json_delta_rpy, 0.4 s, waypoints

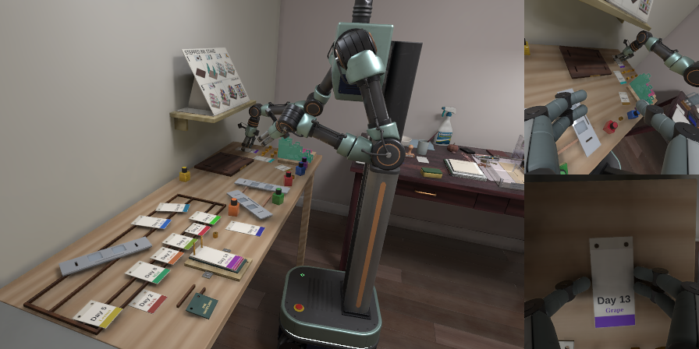R 543 -436 8, 24 -8 -97, -16 -99 4, 56, tips 0 -37 134, 12 36 136, -12 36 136. L 329 76 250, 36 -79 -49, -67 -59 45, 67, tips 0 43 142, 12 -41 143, -12 -41 143. Base. Camera 157 1341 615, 15 -91 -39, -98 -18 5

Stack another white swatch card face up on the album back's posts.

{"right": {"position": {"x": -1.7, "y": -0.1, "z": -4.4}, "rotation": {"roll": -0.1, "pitch": 0.1, "yaw": 0.0}, "grip": 0.36, "thumb": {"thumb_x": 0.0, "thumb_y": 5.0, "thumb_z": -4.8}, "index": {"index_x": 0.0, "index_y": -6.2, "index_z": -5.3}, "middle": {"middle_x": 0.0, "middle_y": -6.0, "middle_z": -5.5}}, "left": {"position": {"x": 0.7, "y": -0.8, "z": 0.0}, "rotation": {"roll": 0.1, "pitch": 0.0, "yaw": 0.0}, "thumb": {"thumb_x": 0.0, "thumb_y": 0.2, "thumb_z": 0.1}, "index": {"index_x": 0.0, "index_y": 0.1, "index_z": 0.1}, "middle": {"middle_x": 0.0, "middle_y": 0.1, "middle_z": 0.1}}, "base": {"forward": 0.1, "left": 0.0, "turn_left": 0.0}}
